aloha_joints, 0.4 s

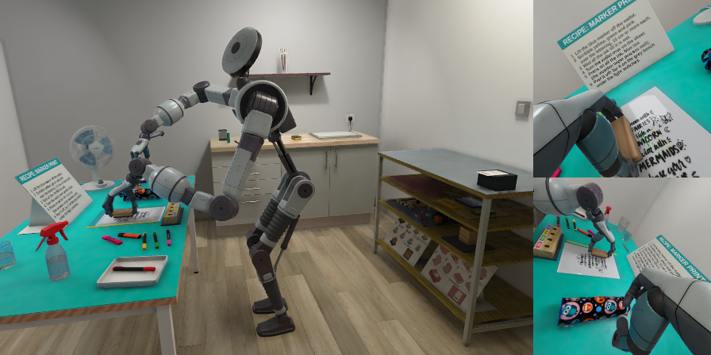R joints 132 59 -130 102 -66 30 150, 708 -279 170, -1 -1 -100, 57 82 -1, 12, tips 24 35 133, 26 81 135, 9 54 93. L joints 45 12 -22 104 7 -84 25, 743 99 42, -1 -4 -100, -100 0 1, 86, tips 22 -5 154, 34 -111 155, 9 -111 154. Torso joints 467. Base. Camera 292 1762 619, -15 -95 -26, -99 16 -3
[0.782, 0.213, -0.376, 1.807, 0.115, -1.458, 0.431, 0.72, 0.022, -0.005, 0.154, 0.034, -0.111, 0.155, 0.009, -0.111, 0.154, 2.311, 1.030, -2.272, 1.784, -1.157, 0.528, 2.623, 0.10, 0.024, 0.035, 0.133, 0.026, 0.081, 0.135, 0.009, 0.054, 0.093, 0.467, 0.000, 0.000, 0.000]

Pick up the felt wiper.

[0.777, 0.214, -0.375, 1.804, 0.116, -1.448, 0.430, 0.60, 0.023, -0.030, 0.153, 0.033, -0.098, 0.155, 0.009, -0.099, 0.153, 2.311, 1.030, -2.272, 1.784, -1.157, 0.528, 2.623, 0.10, 0.024, 0.035, 0.134, 0.026, 0.081, 0.135, 0.009, 0.054, 0.093, 0.467, 0.000, 0.000, 0.000]
